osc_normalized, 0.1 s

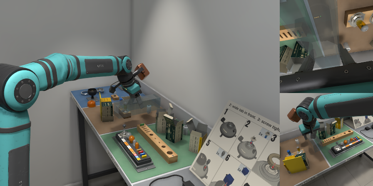R 589 480 111, 40 11 -91, -26 96 0, 58. Camera 287 -698 636, 24 90 -36, 97 -25 2

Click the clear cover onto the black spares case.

[-0.014, -0.039, 0.084, -0.002, 0.003, 0.110, 0.06]
